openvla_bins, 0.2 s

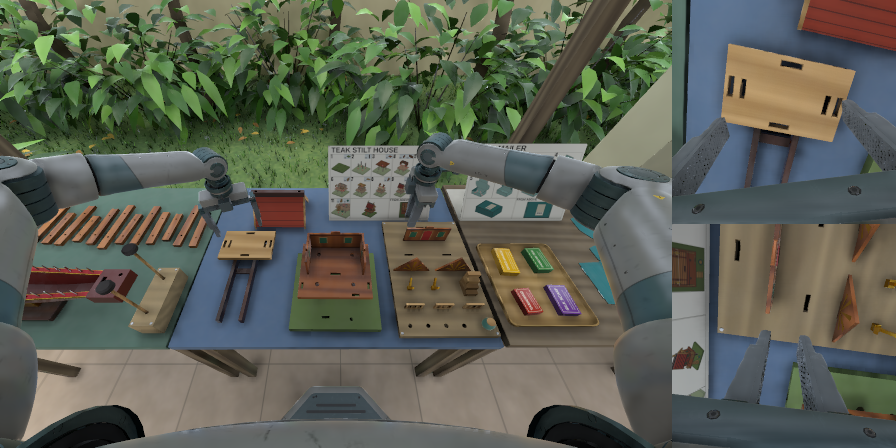R 246 -18 809, -1 64 77, 0 77 -64, 31. L -331 10 834, 0 64 77, 94 -26 22, 128. Base. Head 0 50. Camera 1549, 0 -64 -77

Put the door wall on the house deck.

160 130 144 128 128 128 64 128 128 128 128 128 128 255 128 128 128 128 128
